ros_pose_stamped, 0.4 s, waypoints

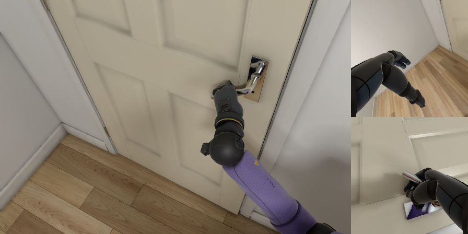R 464 -592 949, -15 -79 -60, 66 -53 53, 0, tips 17 46 101, 26 51 104, 7 51 104. L 476 -49 1204, 0 0 -100, -100 0 0, 83, tips 17 11 104, 26 -92 107, 7 -92 107. Camera 338 -114 1541, 32 -49 -81, -88 -47 -7
right_pose: {position: {x: 0.4640, y: -0.5923, z: 0.9493}, orientation: {x: 0.845, y: 0.289, z: -0.221, w: 0.391}}
right_gripper: {position: 0.0000}
right_thumb: {thumb_x: 0.0174, thumb_y: 0.0455, thumb_z: 0.1007}
right_index: {index_x: 0.0263, index_y: 0.0506, index_z: 0.1045}
right_middle: {middle_x: 0.0072, middle_y: 0.0506, middle_z: 0.1045}
left_pose: {position: {x: 0.4757, y: -0.0486, z: 1.2045}, orientation: {x: 0.707, y: -0.707, z: -0.002, w: 0.000}}
left_gripper: {position: 0.0826}
left_thumb: {thumb_x: 0.0168, thumb_y: 0.0108, thumb_z: 0.1042}
left_index: {index_x: 0.0263, index_y: -0.0918, index_z: 0.1066}
left_middle: {middle_x: 0.0072, middle_y: -0.0918, middle_z: 0.1066}

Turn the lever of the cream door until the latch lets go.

right_pose: {position: {x: 0.4772, y: -0.5122, z: 0.9497}, orientation: {x: 0.865, y: 0.254, z: -0.204, w: 0.381}}
right_thumb: {thumb_x: 0.0178, thumb_y: 0.0460, thumb_z: 0.0997}
right_index: {index_x: 0.0263, index_y: 0.0450, index_z: 0.1028}
right_middle: {middle_x: 0.0072, middle_y: 0.0496, middle_z: 0.1047}
left_pose: {position: {x: 0.4751, y: -0.0485, z: 1.2049}, orientation: {x: 0.708, y: -0.707, z: -0.001, w: 0.000}}
